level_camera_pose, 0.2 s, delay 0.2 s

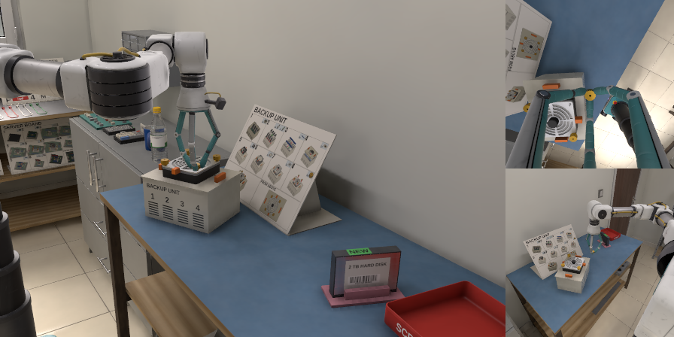R -143 434 1206, 0 100 0, -89 0 -46, 16, tips 0 -14 198, 13 7 198, -12 7 199. Base. Camera 1463, 0 35 94, 100 -1 0
R464609552500600500411500454016t500500500i500500500m500500500 B500500500

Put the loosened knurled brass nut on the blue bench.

R467627536500600500408500540001t501511496i481490492m518492493
